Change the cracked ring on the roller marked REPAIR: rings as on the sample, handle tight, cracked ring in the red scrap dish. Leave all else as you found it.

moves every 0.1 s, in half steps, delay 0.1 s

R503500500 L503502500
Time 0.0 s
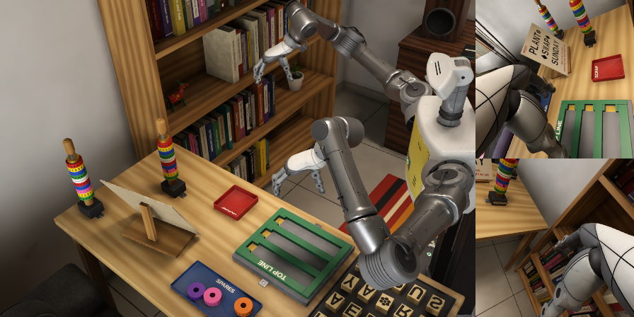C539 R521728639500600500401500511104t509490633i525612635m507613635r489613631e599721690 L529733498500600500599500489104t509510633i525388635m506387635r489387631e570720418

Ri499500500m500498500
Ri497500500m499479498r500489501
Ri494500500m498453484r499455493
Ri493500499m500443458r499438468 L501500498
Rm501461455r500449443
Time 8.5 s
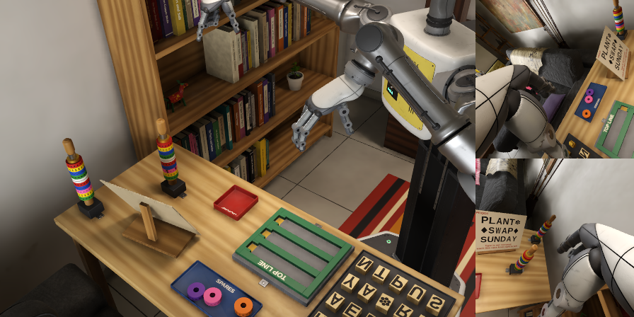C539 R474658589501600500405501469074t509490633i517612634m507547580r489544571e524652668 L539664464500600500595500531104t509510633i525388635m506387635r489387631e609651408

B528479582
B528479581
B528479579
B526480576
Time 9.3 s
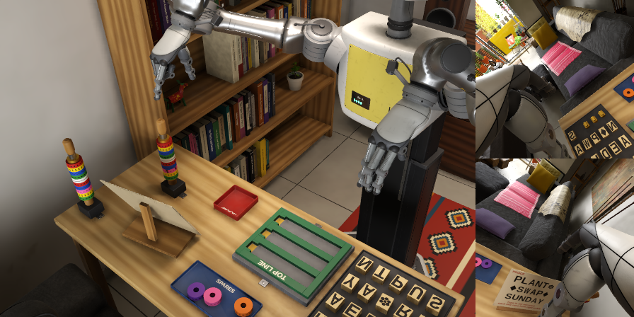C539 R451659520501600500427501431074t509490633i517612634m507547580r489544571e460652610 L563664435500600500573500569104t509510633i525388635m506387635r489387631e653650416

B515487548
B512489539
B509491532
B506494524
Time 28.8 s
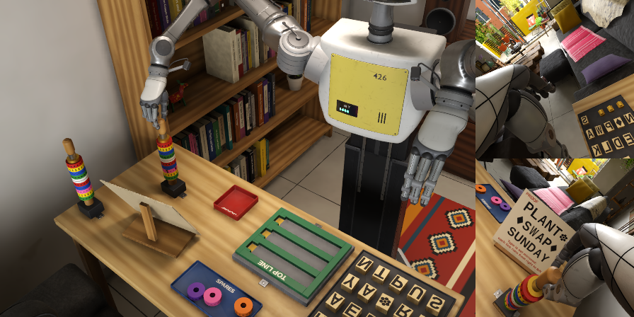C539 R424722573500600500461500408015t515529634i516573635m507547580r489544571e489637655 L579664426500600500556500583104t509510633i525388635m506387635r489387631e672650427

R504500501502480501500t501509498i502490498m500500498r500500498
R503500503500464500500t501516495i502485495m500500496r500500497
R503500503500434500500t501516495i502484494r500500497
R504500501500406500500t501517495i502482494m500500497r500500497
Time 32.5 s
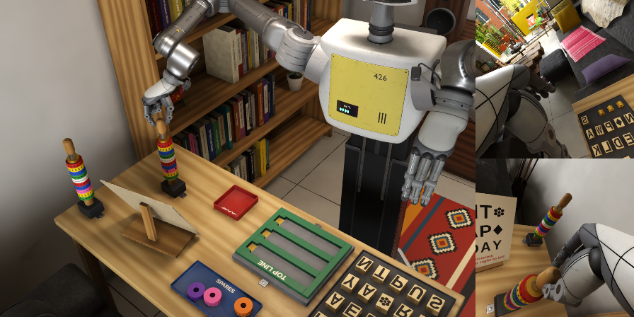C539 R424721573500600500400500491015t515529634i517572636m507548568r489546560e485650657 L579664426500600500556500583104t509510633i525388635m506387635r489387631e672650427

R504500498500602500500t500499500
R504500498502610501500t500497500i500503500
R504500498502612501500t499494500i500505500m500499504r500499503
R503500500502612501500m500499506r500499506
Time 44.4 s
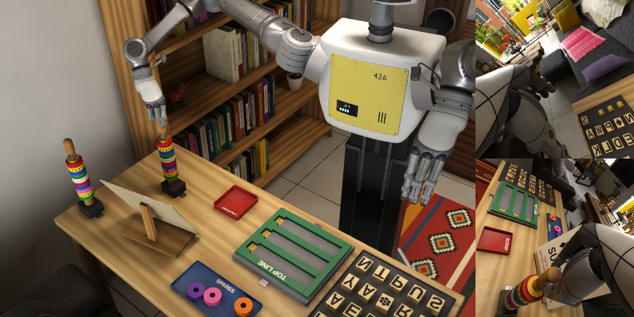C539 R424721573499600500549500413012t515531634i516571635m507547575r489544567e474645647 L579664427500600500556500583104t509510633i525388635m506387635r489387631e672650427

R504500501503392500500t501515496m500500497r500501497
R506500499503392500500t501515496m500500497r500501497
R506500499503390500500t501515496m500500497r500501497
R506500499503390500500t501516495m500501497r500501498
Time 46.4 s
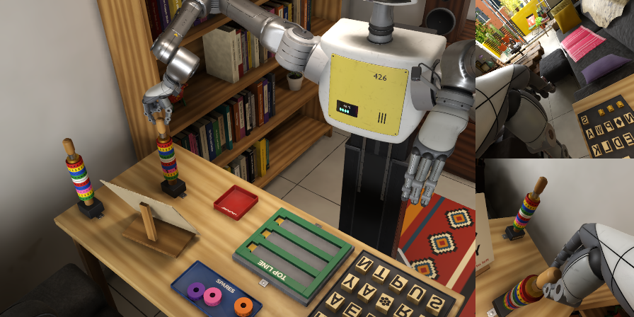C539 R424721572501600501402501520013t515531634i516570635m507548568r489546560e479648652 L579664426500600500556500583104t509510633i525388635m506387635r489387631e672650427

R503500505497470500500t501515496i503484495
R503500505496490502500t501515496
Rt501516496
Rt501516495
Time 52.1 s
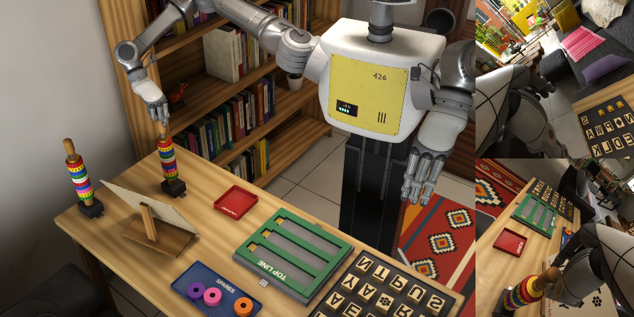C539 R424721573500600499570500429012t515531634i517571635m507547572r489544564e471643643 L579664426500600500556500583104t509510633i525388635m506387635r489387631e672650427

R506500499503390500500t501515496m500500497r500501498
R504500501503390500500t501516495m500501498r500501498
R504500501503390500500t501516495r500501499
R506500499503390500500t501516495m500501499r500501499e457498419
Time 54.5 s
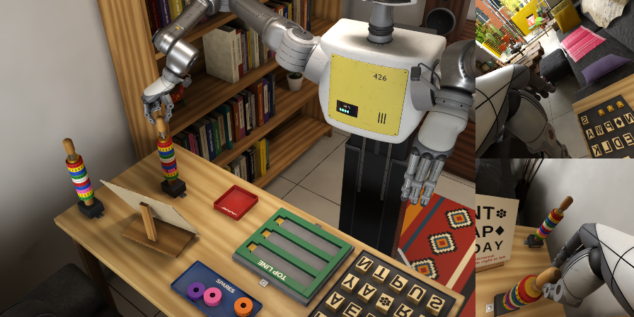C539 R424719573500600501401500483013t515530634i517570635m507549568r489546560e486650657 L579664426500600500556500583104t509510633i525388635m506387635r489387631e672650427

Rt501516496
R504498501t501516495
R504486501t501516495e477502484
R506470505500502500500t501516495
R509468515500510500500t501516496
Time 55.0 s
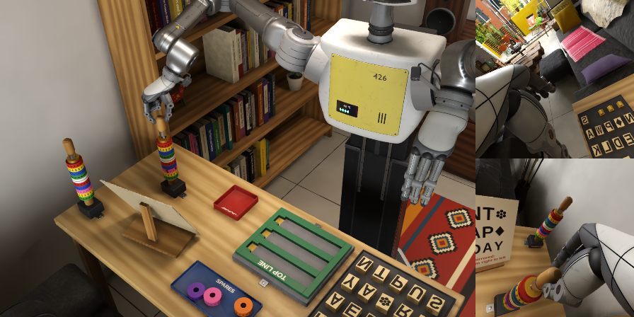C539 R424718573500600500401500483013t515530634i517570635m507549568r489546560e487651658 L579664426500600500556500583104t509510633i525388635m506387635r489387631e672650427

R511476524500516500500t501516496
R514488534500524500500t501516496
R519498541500532500500t501516495
R520512539500536500500t501516495e485496490
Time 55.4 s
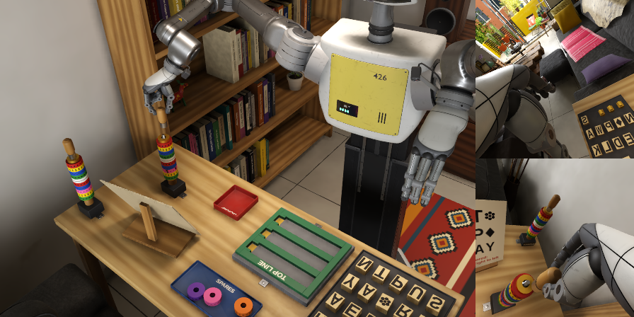C539 R426713577500600500400500495013t515530634i517570635m507549568r489546560e490651660 L579664426500600500556500583104t509510633i525388635m506387635r489387631e672650427

R522526533500536500500t501516495e477494487
R523540526500536500500t501516496e465488477
R523554519503536500500t501516496e448486466
R525570510503534500500t501516496e432484453
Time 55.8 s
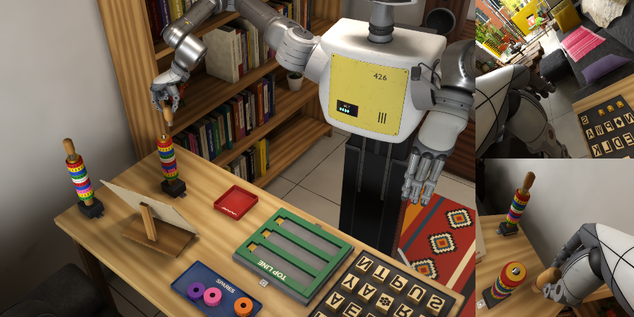C539 R430718584500600499402500522013t515530634i517570635m507549568r489546560e491651661 L579663427500600500556500583104t509510633i525388635m506387635r489387631e672650427

R526584503500536500500t501516495e418478439
R526590500500536500500t501516495e406474422
R525594497500536500500t501516495e392466395
R527596496500536500500t501516496e385464375
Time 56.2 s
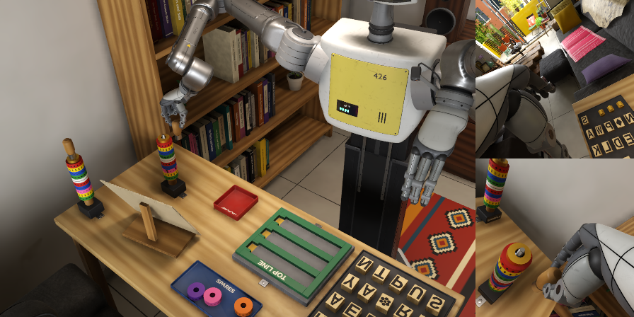C539 R434736586500600500412500547013t515530634i517570635m507549568r489546560e479648652 L579664427500600500556500583104t509510633i525388635m506387635r489387631e672650427

R528596497501536498500t501516496e387482363
R528598497501536498500t501516496e397510363
R527596496500536500500t501516496
R524596496500530500500t501516495
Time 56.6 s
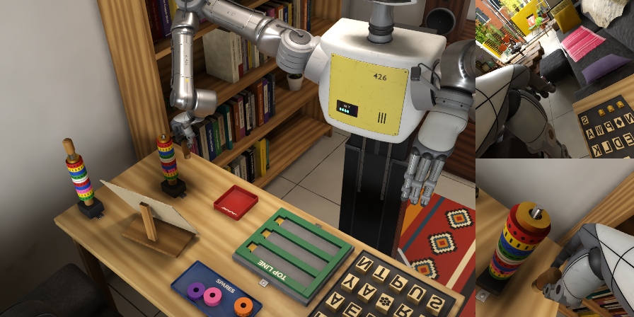C539 R439757585500600500427500569013t515530634i517570635m507549568r489546560e458645628 L579664426500600500556500583104t509510633i525388635m506387635r489387631e672650427

R518590497500524500500t501516495
R513574500500514500500t501516495
R509554502500506500500t501516496
R504536501t501516496
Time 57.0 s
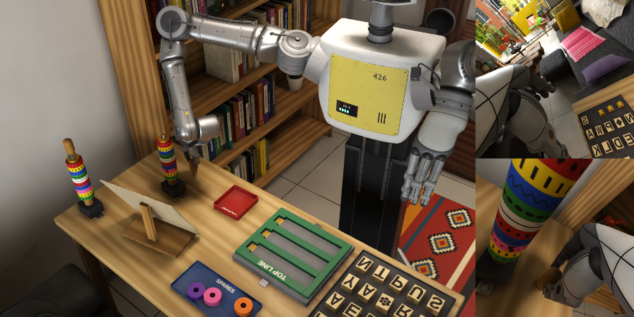C539 R443777584500600500441500580013t515530634i517570635m507549568r489546560e447655608 L579664426500600500556500583104t509510633i525388635m506387635r489387631e672650427

R504524501t501516496
R504512501t501516496
Rt501516495
Rt501516495
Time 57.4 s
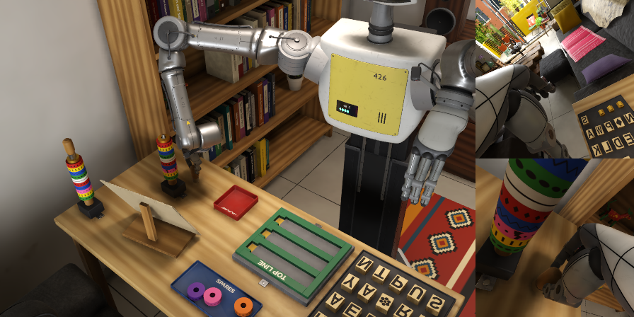C539 R443783584500600500441500581013t515530634i517570635m507549568r489546560e445659603 L579664426500600500556500583104t509510633i525388635m506387635r489387631e672650427

Rt501516495
Rt501514497i502486496
R503500500500498500500t501506499i501494499
Rt500499500i500501500
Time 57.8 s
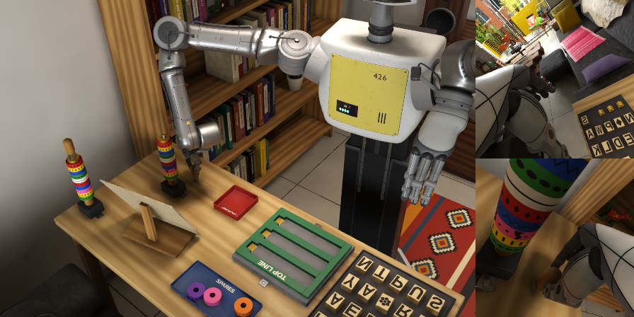C539 R443783584500600500441500581013t515530634i517570635m507549568r489546560e445659604 L579664426500600500556500583104t509510633i525388635m506387635r489387631e672650427

R503500503500498500500
R503500503
R503488503t500499500i500501500
R504470501500502500500t500498500i500502500
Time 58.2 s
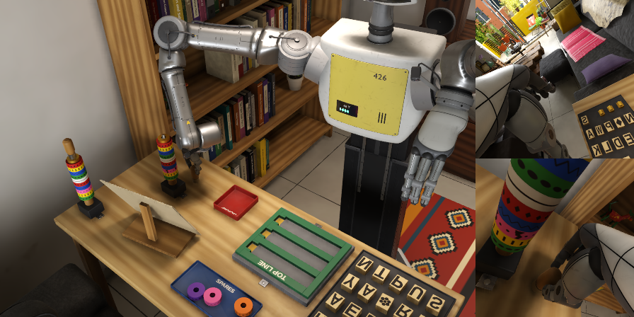C539 R443783584500600500440500580016t515528634i517572635m507549568r489546560e445659604 L579664426500600500556500583104t509510633i525388635m506387635r489387631e672650427

R504452501499504502500t499494500i500506500m500499503r500499502
R504442501498504506500t499491500i500509500m500499506r500499506
R506446499496506512500t498490500i500511500m500500506r500497507
R505456497492508517500t498489500i500511500m500500507r500498507
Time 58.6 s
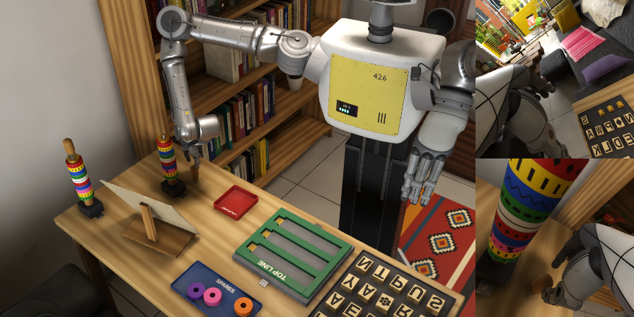C539 R443773584499600499442500581024t514522634i516578635m507548571r489545563e448653611 L579664426500600500556500583104t509510633i525388635m506387635r489387631e672650427

R505468497488512521500t499492500i500509500m499500506r500499505
R505474497486516527500t499495500m499499505
R507478495485516529500r500500502e492502478
R508478493485516529500m500500501
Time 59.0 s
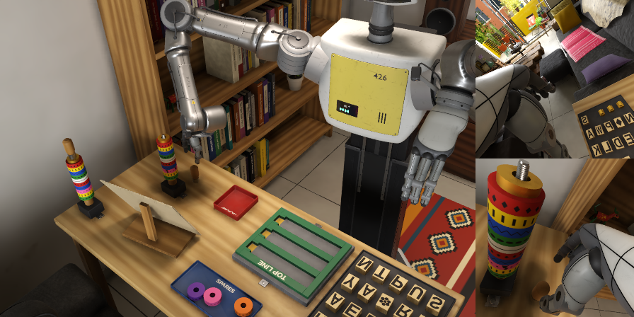C539 R443765583483598492449498586041t512512634i516590635m506547579r489543570e450650615 L579664426500600500556500583104t509510633i525388635m506387635r489387631e672650427

R508478493486516530500
R508480493486516530500
R508480493485516529500
R508480493486516527500
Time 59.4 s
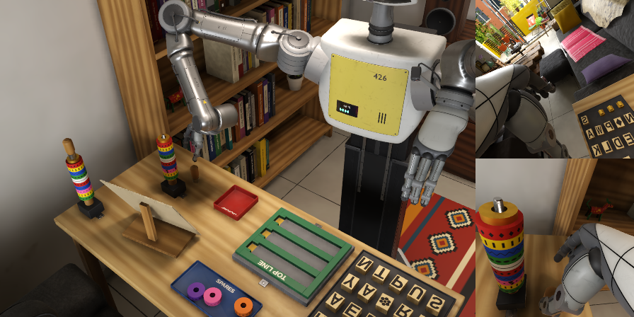C539 R443760581460590484460499592042t512511634i516591635m506547580r489543571e449651612 L579664426500600500556500583104t509510633i525388635m506387635r489387631e672650427

R505480494487514528500
R506482492487514528500
R499488492487514526500
R488498490489512520500
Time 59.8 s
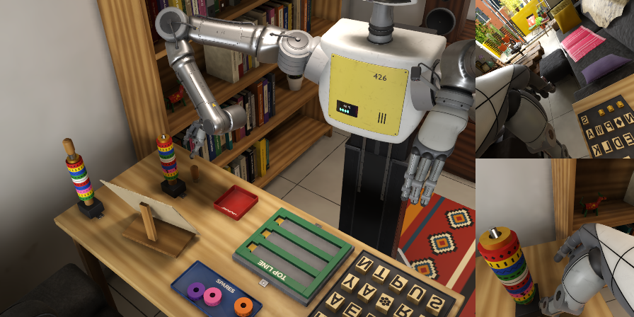C539 R442755579443580481469501595042t512511634i516591635m506547580r489543571e446655606 L579664426500600500556500583104t509510633i525388635m506387635r489387631e672650427

R478508490496506512500
R472516490498502506500
R481512495
hold
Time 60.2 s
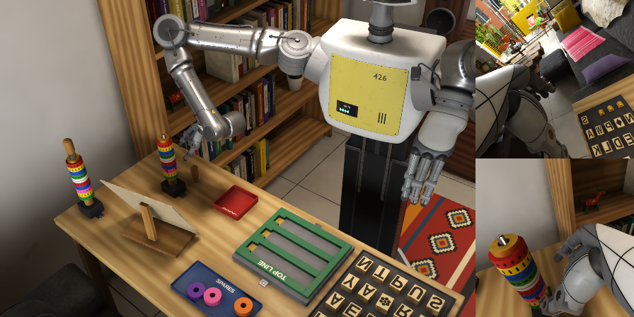C539 R437755576432571480476504597042t512511634i516591635m506547580r489543571e445658602 L579664426500600500556500583104t509510633i525388635m506387635r489387631e672650427

hold
hold
R493512497
R479522494
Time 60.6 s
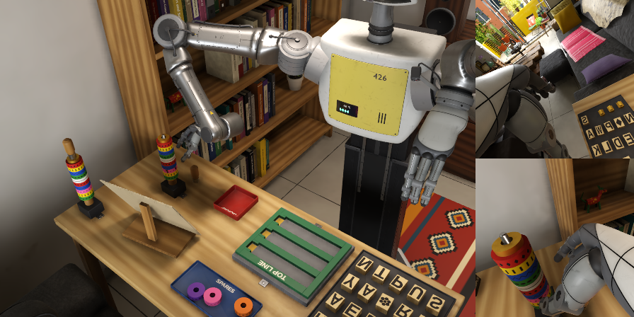C539 R436756576432571480476504597042t512511634i516591635m506547580r489543571e445658602 L579664427500600500556500583104t509510633i525388635m506387635r489387631e672650427

R468526492
R462526490
R468520489
R476512491
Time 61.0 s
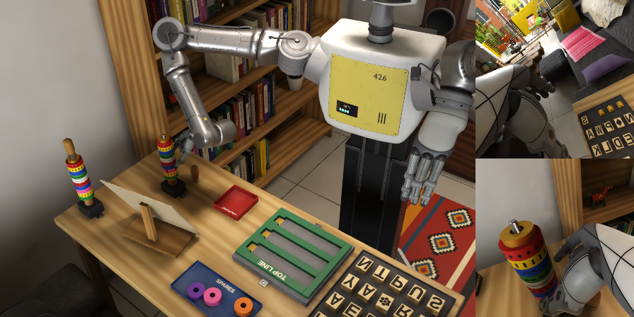C539 R429761574432571480476504597042t512511634i516591635m506547580r489543571e444660601 L579664426500600500556500583104t509510633i525388635m506387635r489387631e672650427

R490506497
hold
hold
Ri500498500
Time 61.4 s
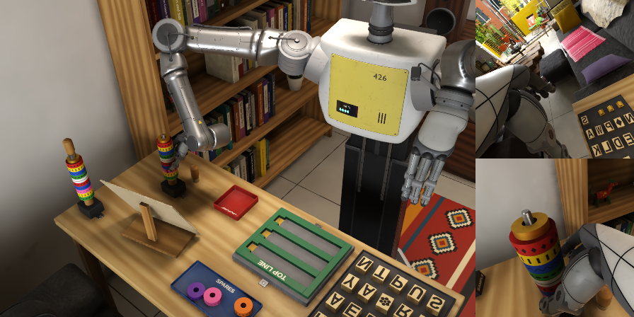C539 R425763573432571480476504597042t512511634i516591635m506547580r489543571e444660600 L579664426500600500556500583104t509510633i525388635m506387635r489387631e672650427

R503500500500498500500t501503500i500495500
Rt501507500i500492500e497500485
R503500503500502500500t502509500i500490500
Rt502509500i500489500
R504500501t501507500i499500500
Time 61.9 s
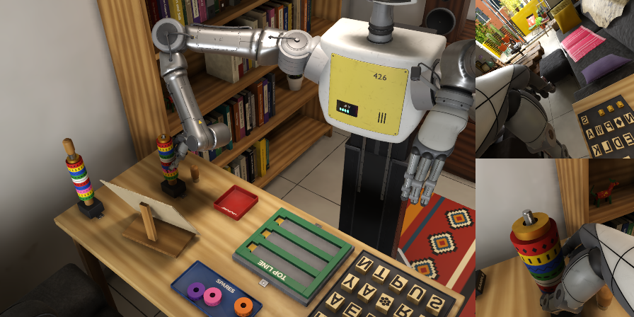C539 R425763573432571480476504597032t513517634i516583635m506547580r489543571e444660599 L579664426500600500556500583104t509510633i525388635m506387635r489387631e672650427

Rt499500500i500496499
Rt500510498i502484497m500500498r500501498
Rt501520495i503473493m500500496r500500497
Rt501525494i503471492r500500497
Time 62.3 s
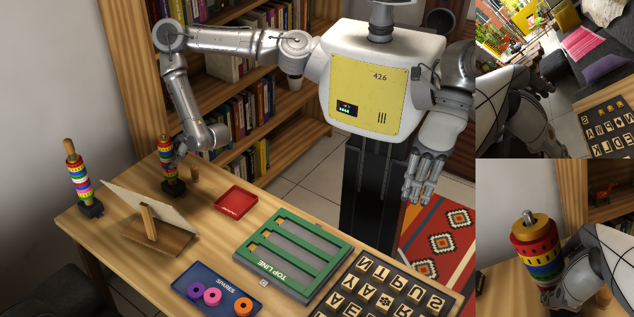C539 R425763573432571480476504597028t514520634i516580635m506547579r489543571e444660599 L579664426500600500556500583104t509510633i525388635m506387635r489387631e672650427

Rt502527493i504470491m500500497r500500497
Rt502527493m500500497r500500497
R504498501t502527493m500500497r500500497
R504486501t501527493i503470491m500500497r500500497
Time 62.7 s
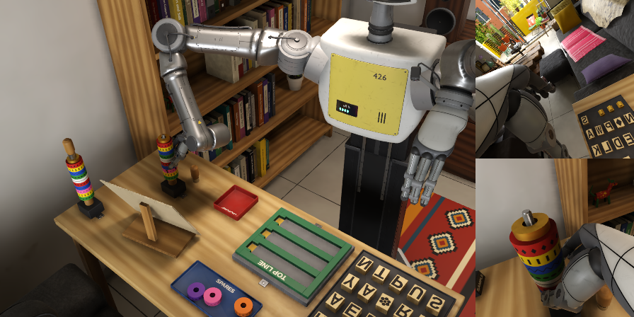C539 R425763573432571480476504597026t514521634i517579635m507547575r489544567e444660599 L579664427500600500556500583104t509510633i525388635m506387635r489387631e672650427

R504472501t502527493m500500497r500501497
R504454501t502527493m500500497r500501497
R504436501t502527493m500500497
R506422499t502527493m500501497r500501498
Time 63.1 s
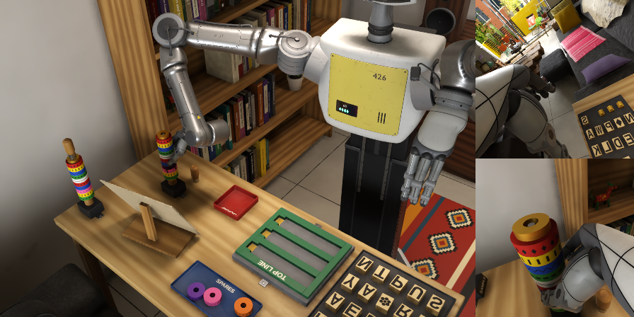C539 R425757573433571480476504597026t514521634i515579635m507547571r489544563e445656603 L579664426501600500556500583104t509510633i525388635m506387635r489387631e673650427

R506412499t501527493
R504410501t501527493r500501499
R504412501t501527493r500501499
R506424499500500503500t501527493
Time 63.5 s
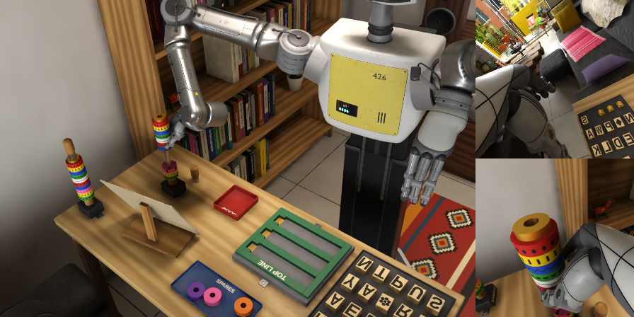C539 R425742573433571481476504597027t514521634i515579635m507548568r489545561e452646617 L579664427501600500556500583104t509510633i525388635m506387635r489387631e673650427

R505438497t501527493
R503462487t501528493
R500480474t501528493
R501500454t501528493
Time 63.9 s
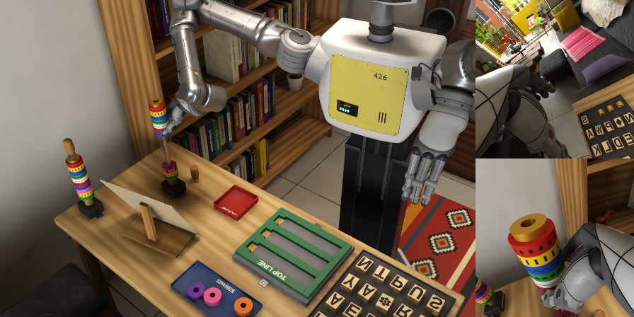C539 R425726572432571481476504597027t514520634i515578635m507548568r489546560e457643624 L580663427500600500556500583104t509510633i525388635m506387635r489387631e672650427

R502514440t500528493e456506408
R505530430t500528493
R509542428t500528493
R513558436t500528493
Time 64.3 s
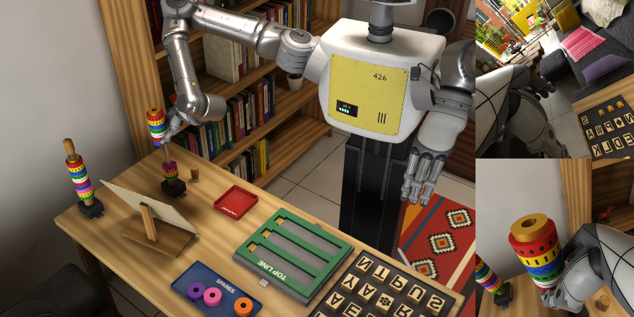C539 R425728562432571481476504597027t514520634i515578635m507548568r489546560e450644609 L579664426501600500556500583104t509510633i525388635m506387635r489387631e672650427

R517570447t500528493
R522578463t500528493
R522582476t500528493
R523586488t500528493e488558432
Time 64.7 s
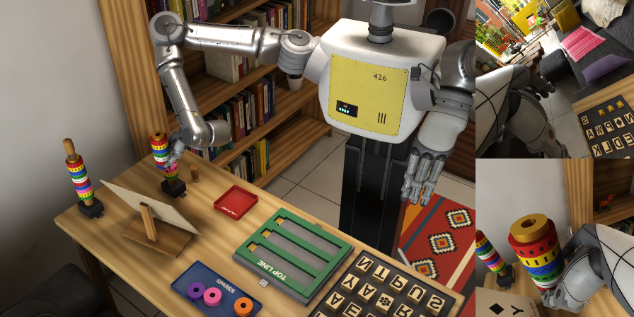C539 R427743548432571481476503597027t514520634i515578635m507548568r489546560e443653588 L579664426500600500556500583104t509510633i525388635m506387635r489387631e672650427

R524586496t499528493e493562438
R526586503t499528493e497564446
R525586504t499528493
R522588505t499528493
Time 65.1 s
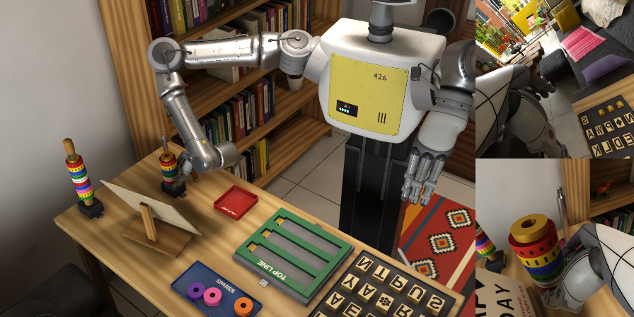C539 R431760546432570481476503597027t514520634i515578635m507548568r489546560e441666575 L579664426500600500556500583104t509510633i525388635m506387635r489387631e672650427

R519586505t499528493
R515582504t499528492
R510574503t499528492
R509556502t499528493
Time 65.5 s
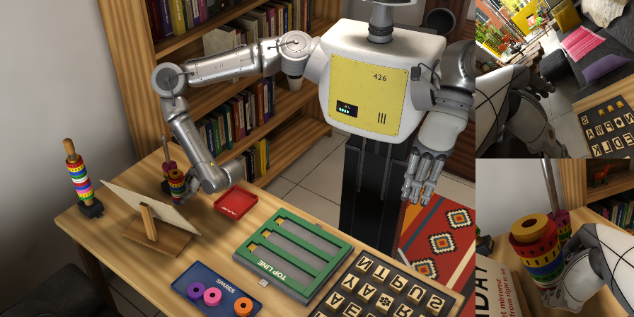C539 R435781546432570481476503597027t514520634i515578635m507548568r489546560e442682568 L579664426500600500556500583104t509510633i525388635m506387635r489387631e672650427

R506540502t499529493
R504528501t498529493
R504518501t498529492
R504508501t498529492
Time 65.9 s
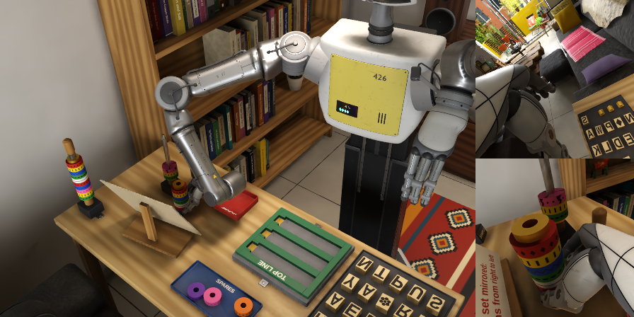C539 R435792547432571481476504597027t514520634i515578635m507548568r489546560e444690565 L579664426500600500556500583104t509510633i525388635m506387635r489387631e672650427

Rt498529492
Rt498529492
Rt498529492
R503500503t498522495i504478494
R503500503500498500500t499507499i501492499
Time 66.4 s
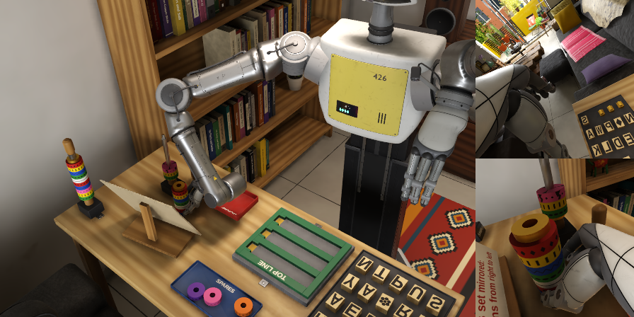C539 R435793547432571481476504597027t514520634i515578635m507548568r489546560e444691565 L579664426500600500556500583104t509510633i525388635m506387635r489387631e672650427

Rt500499500i499500500
R504498501500498500500i499501500
hold
R516494505t500500499i500501500
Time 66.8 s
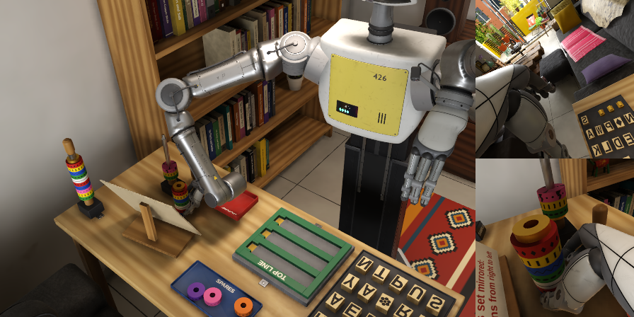C539 R435793547432571480475504597030t513517634i515579635m507548568r489546560e444691565 L579664426500600500556500583104t509510633i525388635m506387635r489387631e672650427

R531488509500502500500t499498500i500502500
R541484513t499494500i501507500m500499504r500499503
R546482514500502500500t499493500i501510500m500499506r500499506
R545474524501502498500t499496500i501507500m500500506r500499507
